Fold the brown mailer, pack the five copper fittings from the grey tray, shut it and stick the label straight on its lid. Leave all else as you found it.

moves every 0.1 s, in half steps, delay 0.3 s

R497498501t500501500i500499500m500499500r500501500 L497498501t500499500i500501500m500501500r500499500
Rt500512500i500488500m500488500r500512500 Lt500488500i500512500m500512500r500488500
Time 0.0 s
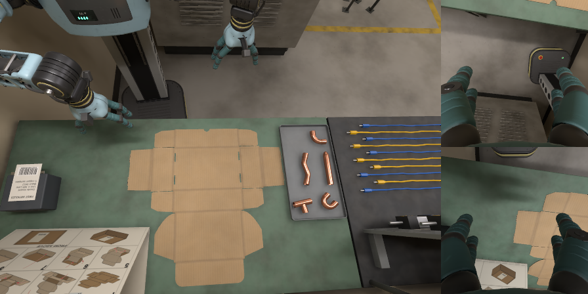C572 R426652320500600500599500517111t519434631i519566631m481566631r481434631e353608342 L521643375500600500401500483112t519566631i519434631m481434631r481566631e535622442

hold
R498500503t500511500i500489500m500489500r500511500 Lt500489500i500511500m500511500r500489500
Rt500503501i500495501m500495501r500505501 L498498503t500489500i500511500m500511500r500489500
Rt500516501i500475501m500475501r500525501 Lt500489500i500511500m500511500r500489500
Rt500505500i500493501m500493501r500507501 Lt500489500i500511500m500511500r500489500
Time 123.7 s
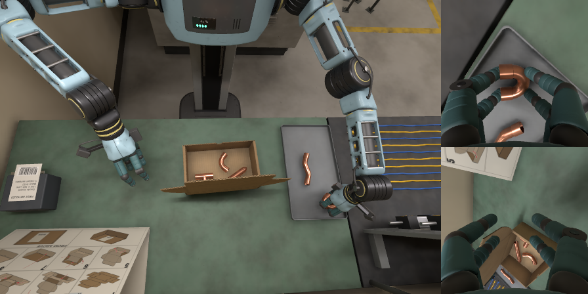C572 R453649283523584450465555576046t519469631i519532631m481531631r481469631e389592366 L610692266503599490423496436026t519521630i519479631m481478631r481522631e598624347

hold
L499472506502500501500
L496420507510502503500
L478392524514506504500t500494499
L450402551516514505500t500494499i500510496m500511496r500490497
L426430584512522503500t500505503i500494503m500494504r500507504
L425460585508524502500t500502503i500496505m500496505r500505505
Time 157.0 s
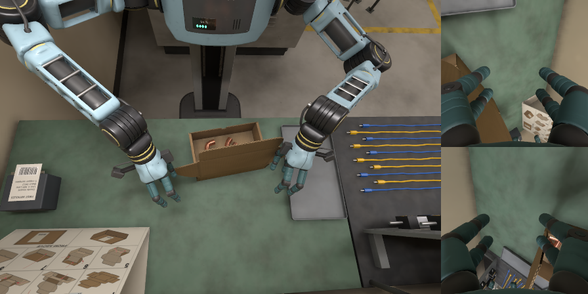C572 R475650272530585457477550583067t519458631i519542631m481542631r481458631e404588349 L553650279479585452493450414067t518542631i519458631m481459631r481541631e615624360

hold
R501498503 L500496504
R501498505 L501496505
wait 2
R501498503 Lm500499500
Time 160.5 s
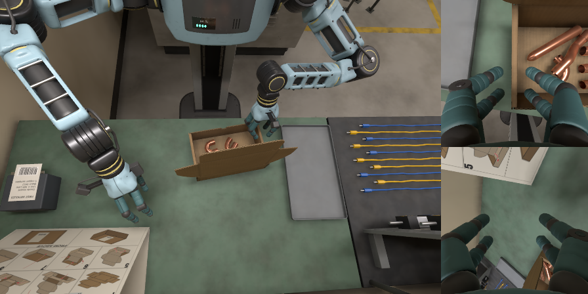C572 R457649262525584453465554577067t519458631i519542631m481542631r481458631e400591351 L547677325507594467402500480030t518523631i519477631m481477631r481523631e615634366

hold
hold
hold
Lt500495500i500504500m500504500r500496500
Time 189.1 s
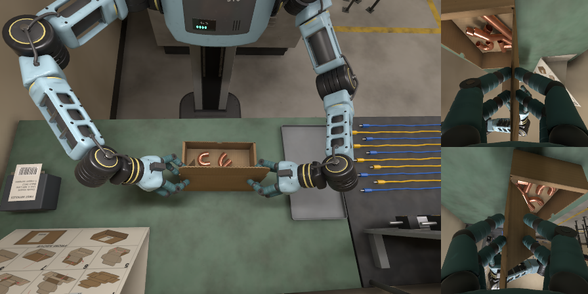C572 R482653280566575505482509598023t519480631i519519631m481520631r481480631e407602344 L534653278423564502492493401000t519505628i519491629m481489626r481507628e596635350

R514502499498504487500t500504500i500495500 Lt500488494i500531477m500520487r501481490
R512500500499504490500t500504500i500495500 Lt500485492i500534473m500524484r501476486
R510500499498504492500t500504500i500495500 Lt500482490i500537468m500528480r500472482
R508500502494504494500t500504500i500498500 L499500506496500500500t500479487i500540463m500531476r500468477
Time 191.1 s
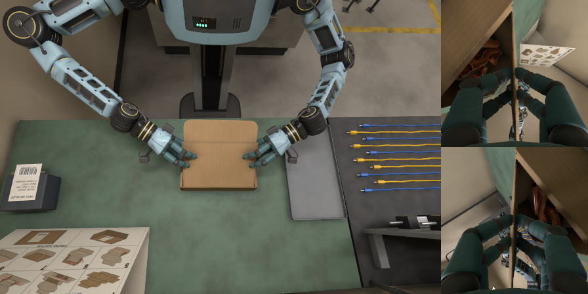C572 R487664296581538456493581558000t519493628i519507629m481507626r481490629e388618367 L533664296419538455495419442000t519506628i519492629m481491626r481508629e614652388

R500494500508498498500t500507497i500488494m500491496r500510495 L501500498507502500500t500495498i500512494m500509496r500490496
R497490498514496499500t500499500i500501500m500501500r500499500 L504496498514504499500t500501500i500499500m500499500r500501500
R495488497519496500500t500497500i500503500m500503500r500497500 L507494497518506497500t500503500i500497500m500497500r500503500
R492488498520496503500t500496500i500505500m500504500r500495500 L509492496520504498500t500504500i500495500m500495500r500505500
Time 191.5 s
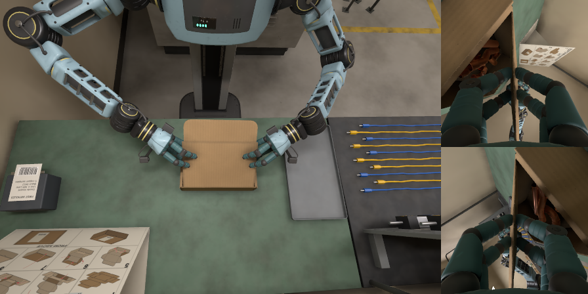C572 R487664296581539457493581559000t519493628i519507629m481508627r481490629e388618367 L533664296419538454495419442000t519506628i519491629m481491626r481508629e614652388

R489488495520498503500t500483501i500519500m500517502r500483501 L512490496521502496500t500518501i500483501m500481503r500517500
R486488496520500505500t500480502i500519501m500521503r500481501 L515490495522500495500t500521501i500484502m500477504r500518500
R486486496522502506500t500482502i500514501m500522502r500481501 L518488494522500495500t500521501m500475504r500518500
R485486493521502508500t500494501m500518501r500486500 L518488494520500494500t500508501m500484502r500512499
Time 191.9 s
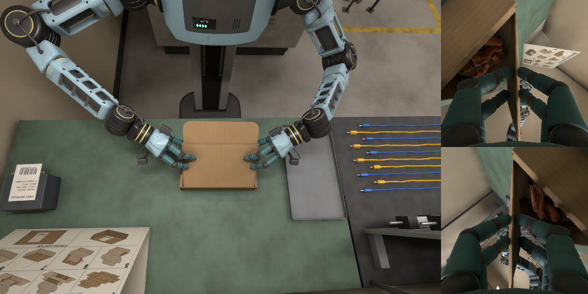C572 R486663295582544463491574567007t519488629i519511630m481513628r481485629e388616366 L534663296419543461493426434008t519512629i519488629m481485627r481515630e614650385

R481488493520500510500m500504501r500497501 L520488494520500491500t500499501m500497501
R476488493519500511500t500503500m500497500r500505500 L525488494518498490500i500498500m500503500
R474488493518500513500 L526488495519498488500m500505500r500496501
R466486494518502513500m500496500r500507500 L535488496519498488500r500493501
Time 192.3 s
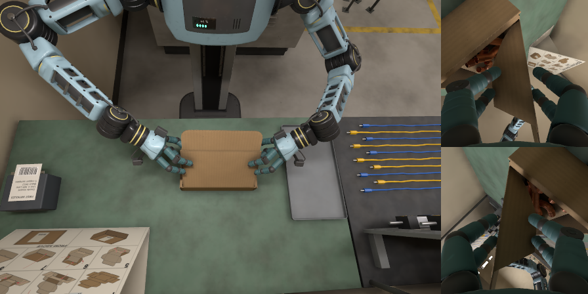C572 R483661294580551469489564576041t519470631i519527631m481536630r481465630e388613365 L537661294421551467490436424042t519532631i519474631m481461631r481535630e615647380

R437486492516504519500m500495500 L565484493519498481500m500505500r500493501
R409484491515504525500e488474516 L591482492515496476500m500507500
R424486494r500501500e489478514 L575486496510496480500
R459492498505502510500 L539492501
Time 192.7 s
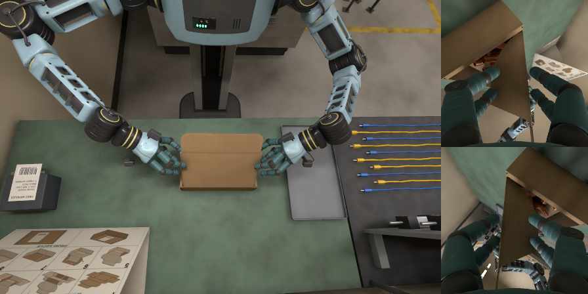C572 R477659293575561475485553583039t519472631i519527631m481532631r481470631e388610364 L543659293425560473487446417040t519528631i519472631m481465631r481532631e616644376

L512498500502500497500r500499500
hold
hold
hold
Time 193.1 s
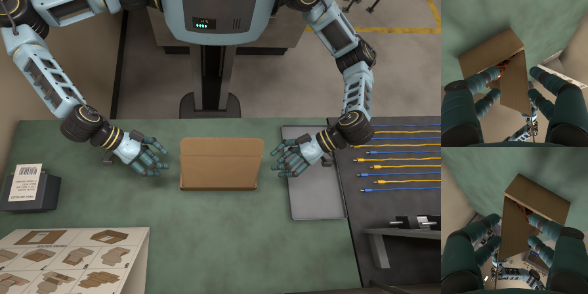C572 R466657292568569477481547586039t519472631i519527631m481528631r481472631e386606367 L555657292432569475483453414040t519528631i519472631m481471631r481529631e619638375

L500498504
R502498504
R503500502
hold
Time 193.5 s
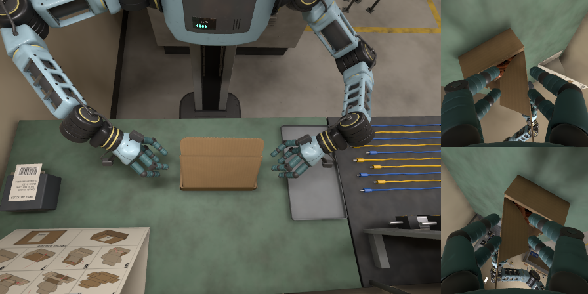C572 R466657291568570477481547586039t519472631i519527631m481528631r481472631e386606367 L555658292432569476483453414040t519528631i519472631m481472631r481528631e619638375

hold
hold
R494496459507508504500t500506500i500495500m500495500r500506500 L501456487505490489500t500495500i500504500m500505500r500495500
R492494413515518509500t500503499r500505499 L502414471511480478500
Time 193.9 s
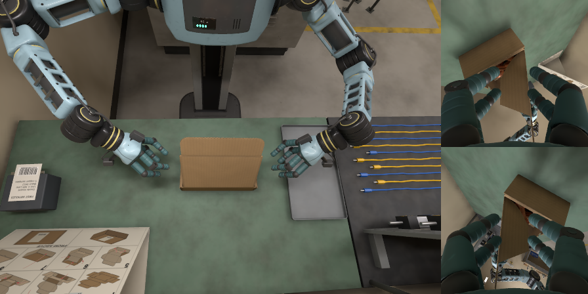C572 R466658291568570477481547586039t519472631i519527631m481528631r481472631e387606367 L555658292432569476483453414040t519528631i519472631m481472631r481528631e619638375

R501500383522526514500t500514496i500479494m500479494r500522494 L494384459513474471500t500495500i500505500m500505500
R517510379526528516500t500504500i500496500m500496500r500504500 L483382459513472468500t500495500i500504500m500505500r500495500
R546526394525526517500i500497501m500497501r500502501 L454394472512472465500t500495500i500504500m500505500r500495500
R573538415524524519500t500498502r500496502 L421414487511472462500t500495500i500504500m500505500
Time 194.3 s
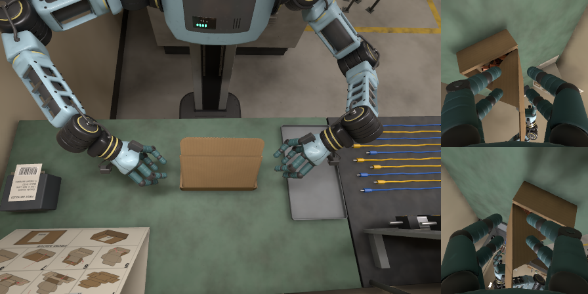C572 R465657282564573478485541590031t519476630i519524631m481524631r481476631e390606362 L555648289440576474485458411033t519524631i519475631m481475631r481525631e618635370

R597544440521520520500t500511496i500482493m500482493r500518493 L393440503508476463500t500495500i500504500m500505500r500495500
R612542458520516521500t500502501i500500501m500499501r500500501 L376460511506478464500t500495500i500504500m500505500r500496500
R620538477517510522500t500509497i500486494m500486494r500514495 L370472517505482465500t500495500i500504500m500505500r500496500e393434430
R626536490515506521500t500495502i500509503m500509503r500491503 L370476517505482465500t500495500i500504500m500505500r500496500e394410443
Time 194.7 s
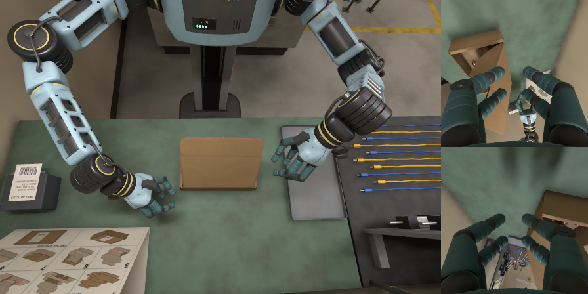C572 R474663263554583482495524597021t519480631i519518631m481518631r481482630e407605343 L546631283463589472493468406023t519519631i519479631m481481631r481520631e608623353

R629534496511506521500 L372478518504484467500t500495500i500504500m500505500r500496500e384396455
R621534501507508519500e664526492 L380484523503484469500i500498500m500505500r500496500e388394472
R585530514503506514500t500498501m500505502r500495502 L418506551501490479500m500503500r500496500e440426491
R543530526502502508500 L459534583501494491500t500494497i500510497m500510496r500491497e501472503
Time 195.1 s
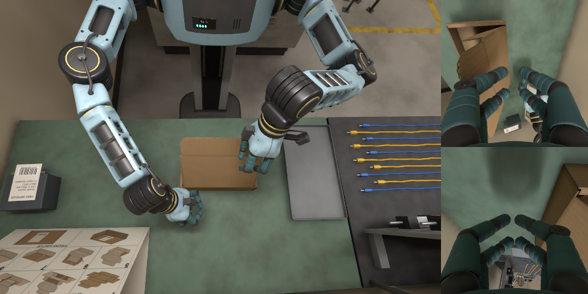C572 R495670258542590490498511599008t519486629i519510628m481511628r481489628e433606332 L523627286487595473498473404013t519513631i519484631m481486631r481515631e589611340

R512532533504500505500 L488558605t499500500i500504500m500501500r500498500e536514506
R504528533506498501500 L499568609t500501501
R499520528 L500578603t500503501i500501501
R498512522 L500586596i500502501r500501501
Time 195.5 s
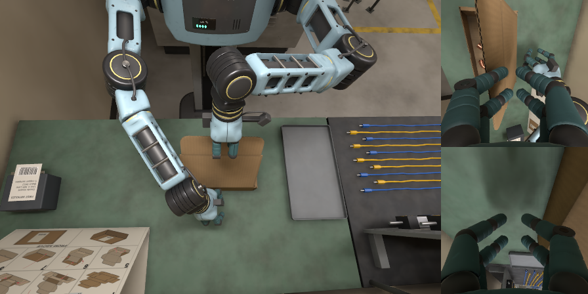C572 R508676261535594493500508600019t519482631i519517631m481518631r481482631e453610331 L510629296501596473501473404005t519508630i519487630m481493630r481509630e577597337

R497504517 L499596586i500502501
R498500515 L500604577
R499498513 L500612566i500500501m500499500
R499498513 L500614554
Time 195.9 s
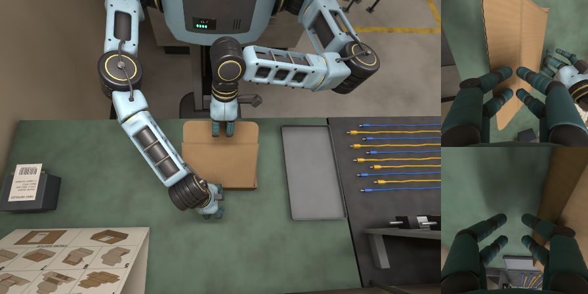C572 R508680265534594495500505600019t519482631i519517631m481518631r481482631e450610331 L510643313501596472501472404003t519510631i519490630m481491631r481510631e583603338

L499600539i500499501
Ri500502501 L499580528m500498501
R500498504 L501566522i500498501m500498501
L501560522m500498501
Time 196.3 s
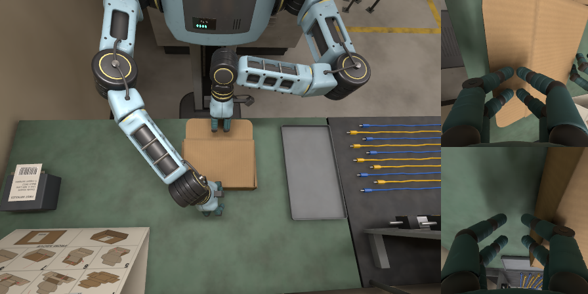C572 R508680267534594495499505600018t519482631i519517631m481518631r481482631e447609331 L510663324501596473501473404002t519510631i519491631m481491631r481510631e585612339

L501556522i500498501
Ri500503501 L499554521
L501552505i500496501m500497501
L501550491i500499500m500499500
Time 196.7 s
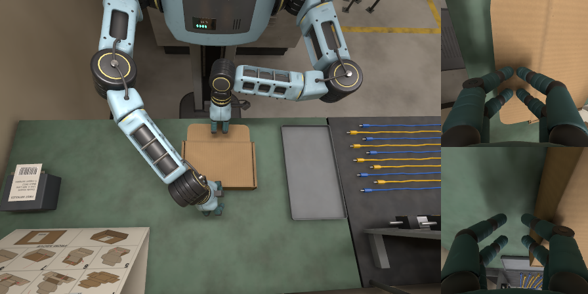C572 R508680267534594496499505600018t519482631i519517631m481518631r481482631e447609331 L510676328501597474501474403002t519510631i519492631m481491631r481510631e586619340

L500520496507500500500
Ri500504501 L500488512516500500500t500501501i500501499
Ri500504500 L499468528523500500500m500501500
Ri500504500 L500468535526500499500t500502502r500503502
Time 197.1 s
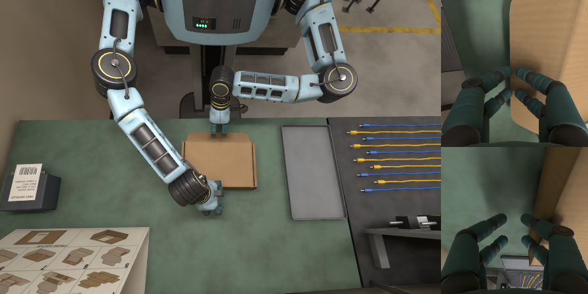C572 R508680267534594496499505600018t519482631i519516631m481518631r481482631e447609331 L510684328500597474501474403003t519509630i519489632m481489631r481508630e585623341

Ri500504500 L500486542529500502500
L500502547529500502500t500501501r500502501
Ri500504501 L500508535522500502500
Ri500504501 L499504518512500500500t500500499
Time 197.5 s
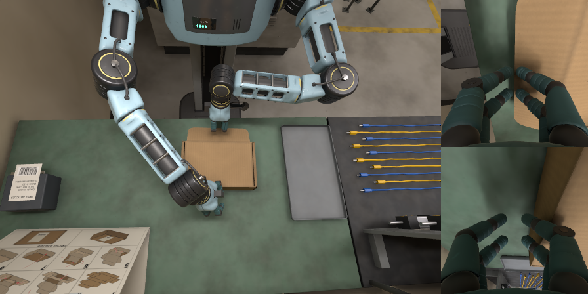C572 R508680267534594496499505600019t519482631i519517631m481518631r481482631e447609331 L510680333500599487501487401004t519510631i519490631m481490631r481510631e586623341

hold
Ri500504501
Lr500500499
L499500502497500501500
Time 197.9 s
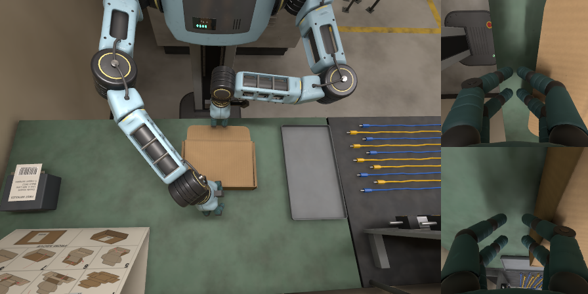C572 R508680267534594496499505600019t519482631i519518631m481518631r481482631e447609331 L510681339500600499501499400004t519511631i519490631m481490631r481511632e586625341

L500506500482500499500
L503512499466500498500
Ri500504501 L502514497454500498500
L500512496451500500500
L502506489453500500500t500500501r500501501e488490493
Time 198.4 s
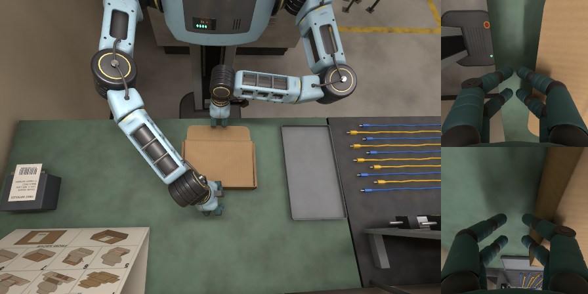C572 R508680267534594496499505600020t519482631i519518631m481518631r481482631e447609331 L510682338500600494501494400004t519510631i519490631m481490631r481510631e586625341

L501496482458500500500t500501501
L500482469469500500500
L499472460481500500500t500503501r500504502
Ri500505502 L500466451t500504501r500505502
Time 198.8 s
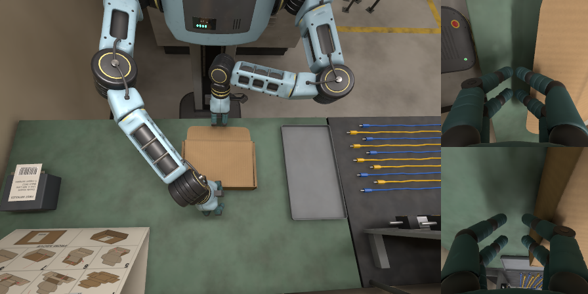C572 R508680267534594496499505600019t519482631i519518631m481518631r481482631e447609331 L510683337500594465501465406002t519508630i519490631m481490631r481508630e584624340

Ri500506502 L502464447501500498500t500505502r500506502
L501466444510500499500t500506502r500507502
Ri500507502 L502468447519500500500r500507502
L502474459531500500500r500506502
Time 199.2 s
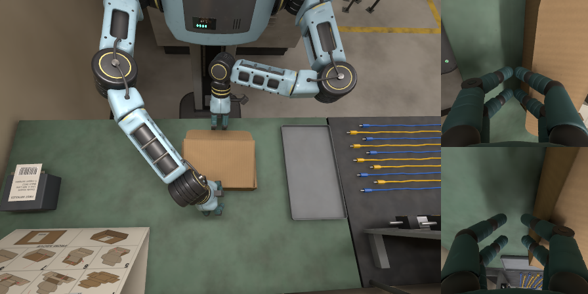C572 R508680267534594496499505600018t519482631i519516631m481518631r481482631e447609331 L510679329500589454501454411001t519507630i519490631m481490631r481507630e584621339

L501482472541500502500
L499494490547500503500
L500506504550500502500
Ri500507501 L500520519549500500500t500501500
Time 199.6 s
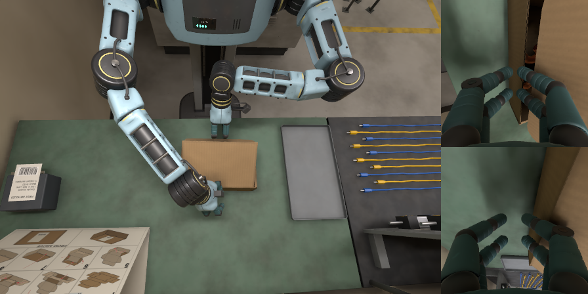C572 R508680267534594496499505600019t519482631i519517631m481518631r481482631e447609331 L510673321501594467500467406005t519511632i519490631m481490631r481511631e586617339

L500532523551500501500t500500499r500502501
L499538528551500501500t500499499
Ri500508501 L499538528548500501500r500501500
L501524533529500502500r500500499
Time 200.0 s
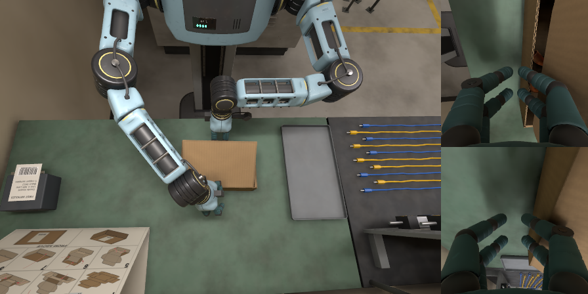C572 R508679267534594496499505600018t519482631i519517631m481518631r481482631e447609331 L510675323501600495500495400006t519512632i519490631m481490631r481512632e585619339

L500510535509500501500r500499499
L499500528t500500501
Ri500504500 Lt500499500r500498499
Ri500503500 L499498509
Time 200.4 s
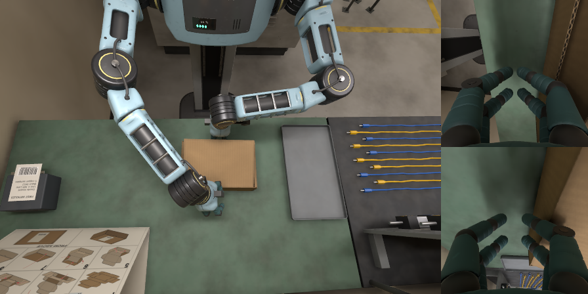C572 R508680267534594496499505600021t519482631i519519631m481518631r481482631e447609331 L510681329500598518500518402004t519511631i519490631m481490631r481512632e583624340

Ri500501500
Lr500499500
R501494503i500499500 L502498504497500501500
R500468500 L511494513486500503500
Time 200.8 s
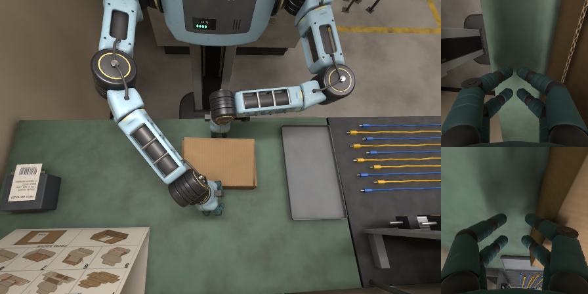C572 R508680267534594496499505600024t519482631i519522632m481518631r481482631e447609331 L510681331500599517500517401004t519510631i519490631m481490631r481511631e584624340

R499438502499500502500i500497500 L520490524473500507500
R500424516499502506500i500497500 L529488534464500509500
R499426537498502511500i500497500 L534484537463500510500
R499446560499502518500 L540478534463498510500
R498464576499500521500 L552468527466496510500
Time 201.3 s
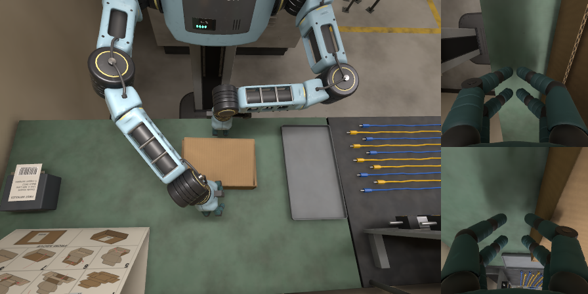C572 R508675266534594495500505600023t519482631i519521632m481518631r481482631e446606331 L512680333498600510500510400004t519510631i519490631m481490631r481510631e588623341

R496480587500500523500 L567454513477492507500
R497486590500502523500 L579442501488490504500e583460553
R498492592501502522500 L588434490502486501500e575452557
R498498592501500517500 L588432486511486497500
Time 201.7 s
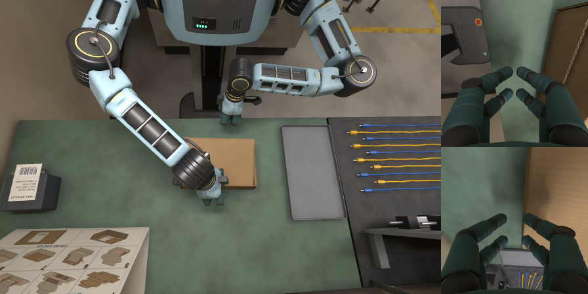C572 R508665275525597493500507600020t519482631i519519631m481518631r481482631e441595332 L519676338492599486501486401004t519510631i519490631m481490631r481510631e600621346

R498506592 L589432484514486499500
R496514587501500505500 L584434485511488502500
R497528566 L557454490508492502500
R498540541 L527476498504496500500
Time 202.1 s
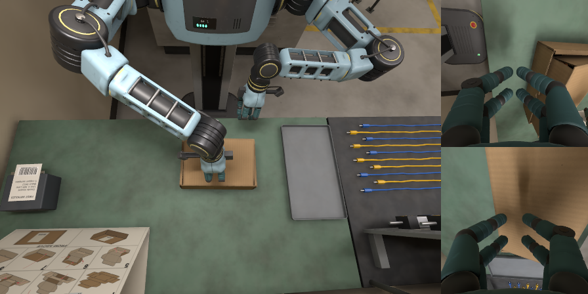C572 R508663293512599492500508600020t519482631i519518631m481518631r481482631e437585335 L536664337491598483510484402004t519510631i519490631m481490631r481510631e618612360

R498546522 L505494499
R498546515
R498540511i500502500
R498532508
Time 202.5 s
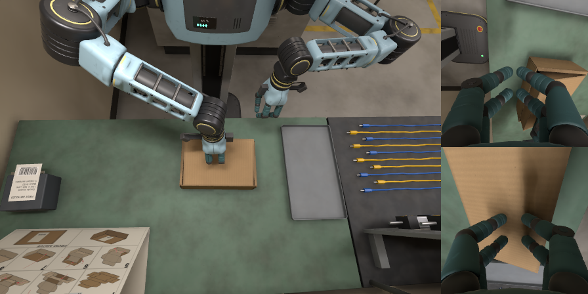C572 R507667303510599492500508600018t519482631i519517631m481518631r481482631e436584335 L546656335490599486515488402004t519510631i519490631m481490631r481510631e623609367

hold
R499508502i500503501
hold
Ri500505502
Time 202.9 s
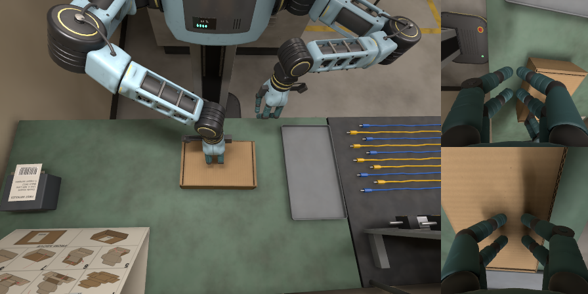C572 R507675305510599493500507600018t519482631i519516631m481518631r481482631e437587334 L546657335491599487515489402004t519510631i519490631m481490631r481510631e623609366

Ri500506502
hold
Ri500506503
Ri500507503
L497500501
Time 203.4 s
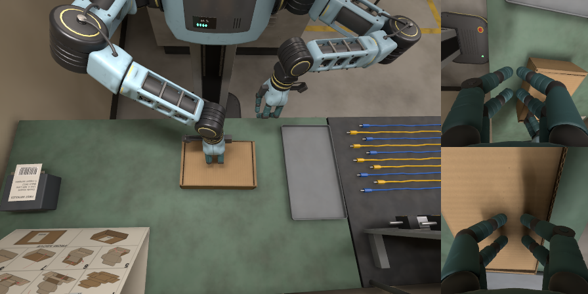C572 R507675305510599493500507600017t519482631i519516630m481518631r481482631e438587334 L546657335491599487515489402004t519510631i519490631m481490631r481510631e623609366

Ri500508503
hold
Ri500508504
Ri500509504
hold
R495478501t500495500i500516503m500505500r500495500 L497498493498508499500t500512500i500488500m500488500r500512500
R488428500497500498500i500517503e480458518 L494498480498524496500t500513500i500487500m500487500r500513500
R459396494490500501500i500512501e452440532 L490498466496536495500
R416402488482500503500i500499498e424438545 L490496463496542495500
R379428483474502505500i500493498 L488496462495544497500
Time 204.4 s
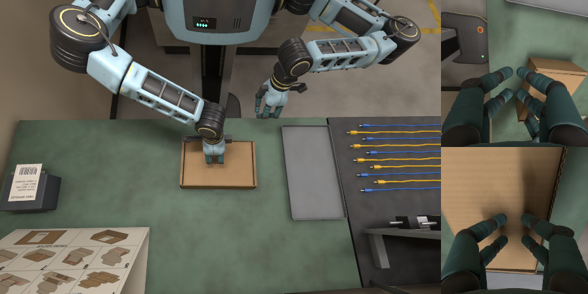C572 R507674305509599493500507600022t519481631i519520632m481519631r481481631e437587334 L545657334491599487514488402007t519512631i519489631m481489631r481512631e622609366

R358450479470502507500 L488498462495546497500
R352460478469502509500e382496566 L489498460494546494500
R350464477469502509500e375528571 L492498460494544494500
R349468478470502507500e368556581 L492498460494544494500
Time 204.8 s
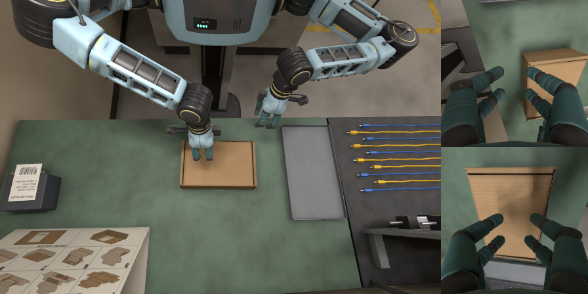C572 R492657302508598481500519598033t519477631i519526632m481523631r481477631e420575344 L544656327489599488485486402029t519523631i519478631m481478631r481523631e619610362

R347474482470502507500e377576591 L491498462495544497500
R346482488471502506500e387592605 L491498462495544497500
R344492494473502507500e403596617 L491498462495544497500
R344504499475502506500e424596625 L492498460494544494500
